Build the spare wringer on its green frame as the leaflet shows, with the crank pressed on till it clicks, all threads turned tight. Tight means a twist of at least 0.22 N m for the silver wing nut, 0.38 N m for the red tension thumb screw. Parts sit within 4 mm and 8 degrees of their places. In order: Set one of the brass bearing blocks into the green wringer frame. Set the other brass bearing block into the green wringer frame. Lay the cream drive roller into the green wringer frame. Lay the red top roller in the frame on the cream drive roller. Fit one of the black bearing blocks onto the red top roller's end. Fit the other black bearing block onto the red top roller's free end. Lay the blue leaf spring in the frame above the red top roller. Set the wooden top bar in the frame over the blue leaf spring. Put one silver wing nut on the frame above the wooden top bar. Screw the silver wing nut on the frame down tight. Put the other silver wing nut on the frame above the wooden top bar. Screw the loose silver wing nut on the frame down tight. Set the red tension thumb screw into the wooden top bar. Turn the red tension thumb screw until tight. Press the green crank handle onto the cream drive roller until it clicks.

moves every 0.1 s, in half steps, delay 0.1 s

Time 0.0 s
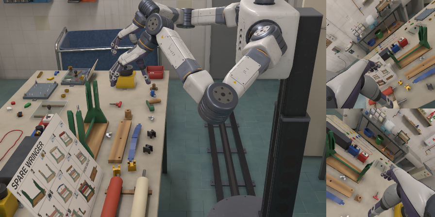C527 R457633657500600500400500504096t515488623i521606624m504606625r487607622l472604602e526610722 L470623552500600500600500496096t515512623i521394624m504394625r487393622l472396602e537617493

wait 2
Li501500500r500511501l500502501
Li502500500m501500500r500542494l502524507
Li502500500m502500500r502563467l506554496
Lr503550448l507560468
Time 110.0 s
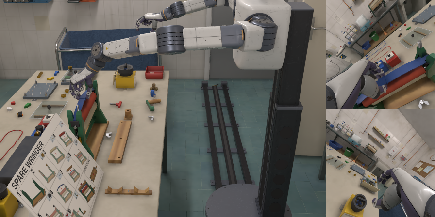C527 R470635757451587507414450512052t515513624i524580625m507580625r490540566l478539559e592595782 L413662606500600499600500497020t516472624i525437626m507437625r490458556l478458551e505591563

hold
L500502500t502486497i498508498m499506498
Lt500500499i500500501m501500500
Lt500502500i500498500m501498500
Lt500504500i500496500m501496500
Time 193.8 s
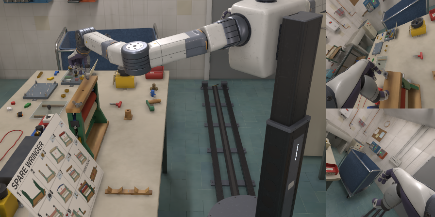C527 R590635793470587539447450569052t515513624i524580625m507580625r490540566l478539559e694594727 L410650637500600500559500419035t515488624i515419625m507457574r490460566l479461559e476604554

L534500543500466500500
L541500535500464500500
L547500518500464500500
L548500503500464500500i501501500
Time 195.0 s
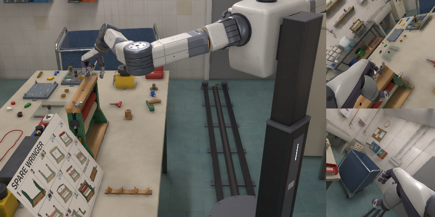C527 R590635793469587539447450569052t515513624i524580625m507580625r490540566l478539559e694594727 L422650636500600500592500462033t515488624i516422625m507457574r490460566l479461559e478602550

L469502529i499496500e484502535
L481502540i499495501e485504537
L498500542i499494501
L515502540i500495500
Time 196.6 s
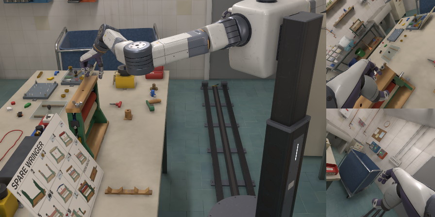C527 R590635793469587539447450569052t515513624i524580625m507580625r490540566l478539559e694594727 L419650635500600500592500462032t515488624i516424625m507457574r490460566l479461559e478602551

L475502534i499495501
L492502541i499494501
L510500541i499495500
L524500535i500495500
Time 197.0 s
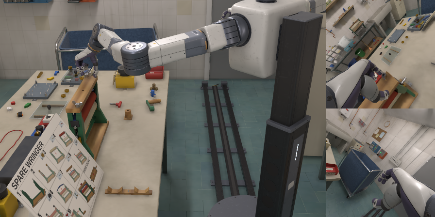C527 R590635793470587539447450569052t515513624i524580625m507580625r490540566l478539559e694594727 L414650641501600500593499462033t515487624i514421626m507457574r490460566l479461559e475605557

L536500521
L544500507
L540500487i502502500
L532500474i502504500
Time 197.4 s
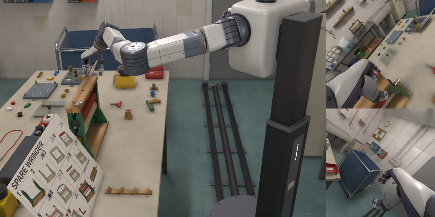C527 R590636793470587539447450569052t515513624i524580625m507580625r490540566l478539559e694594727 L419650646500600500593500462037t515487624i513414626m507457574r490460566l479461559e474605559

L518500462i501506500
L502500458i501507499
L485500460i500507499
L470500466i499505500
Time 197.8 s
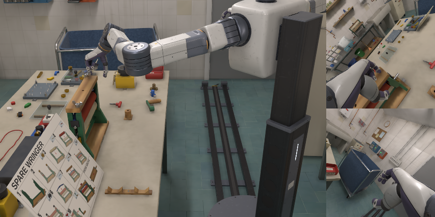C527 R590636794469587539447450569052t515513624i524580625m507580625r490540566l478539559e694594727 L424650640500600500592500462036t515488624i516416625m507457574r490460566l479461559e477603552

L460502481
L456502497
L459502517i499498500e487502529
L469502529i499496500
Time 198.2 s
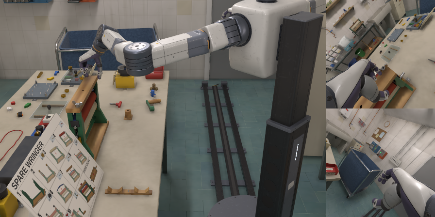C527 R590635793469587539447450569052t515513624i524580625m507580625r490540566l478539559e694594727 L418650636500600500592500462032t515488624i516424625m507457574r490460566l479461559e477603551

L486502540i499494500
L503502542i499494500
L521500538i500494500
L533500528
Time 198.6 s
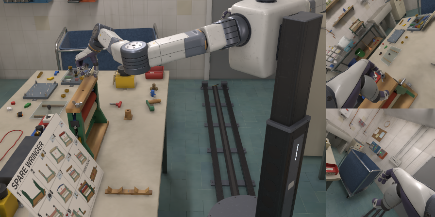C527 R590635793470587539447450569052t515513624i524580625m507580625r490540566l478539559e694594727 L414651641501600500593499462033t515487624i514421625m507457574r490460566l479461559e475604558

L539500511
L541500494
L536500478i502503501
L524500467i502505501
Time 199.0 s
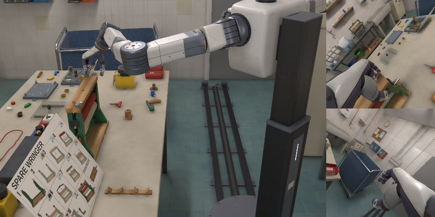C527 R590636793470587539447450569052t515513624i524580625m507580625r490540566l478539559e694594727 L421651645500600500593500462037t515487624i514413625m507457574r490460566l479461559e475605558

L507500461i501507501
L492500460i500508500
L476500463i500507500
L464502474i499505499
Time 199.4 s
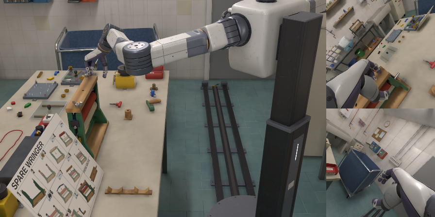C527 R590636794469587539447450569052t515513624i524580625m507580625r490540566l478539559e694594727 L424651639500600500592500461035t515488624i516418626m507457574r490460566l479461559e477603551

L457502491
L457502509i498498500
L466502525i498496500
L477502535i499494500
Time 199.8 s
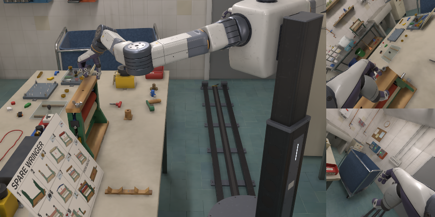C527 R590635793469587539447450569052t515513624i524580625m507580625r490540566l478539559e694594727 L418651636500600500592500462031t515488624i516425625m507457574r490460566l479461559e477603552

L489502526i500493500
Li500494500
Li500495500
hold
